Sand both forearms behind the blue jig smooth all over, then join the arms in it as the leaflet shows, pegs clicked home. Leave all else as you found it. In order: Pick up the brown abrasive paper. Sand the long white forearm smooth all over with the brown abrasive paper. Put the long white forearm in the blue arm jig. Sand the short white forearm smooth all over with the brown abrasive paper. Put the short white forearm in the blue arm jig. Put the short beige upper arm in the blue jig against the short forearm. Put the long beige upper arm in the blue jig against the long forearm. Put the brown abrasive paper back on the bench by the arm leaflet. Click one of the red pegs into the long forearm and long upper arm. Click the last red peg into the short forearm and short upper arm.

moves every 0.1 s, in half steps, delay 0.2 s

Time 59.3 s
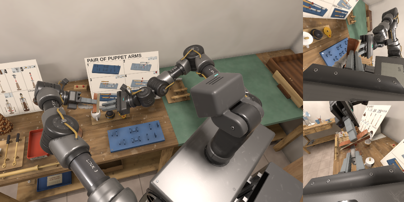C553 R453705392406534492490496599014e563665443 L447699390587545521549419468002e432646319

L503486537500500503500
L507478550499496514500
L510486526498490525500
L508494501498486534500
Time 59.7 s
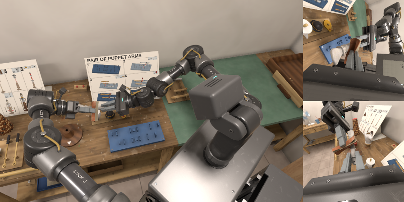C553 R453704392406534493491495599014e564665443 L447699388586545522550419468002e432645319

L503498492498486537500
L499498493500486537500
L500500500501488534500
L501500504500492521500
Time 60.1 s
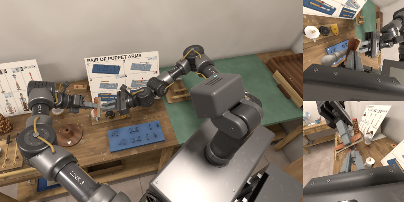C553 R453704391406534493490495599014e564665443 L448698389572564528569432475003e425643310

hold
hold
L499498498500500500500
hold
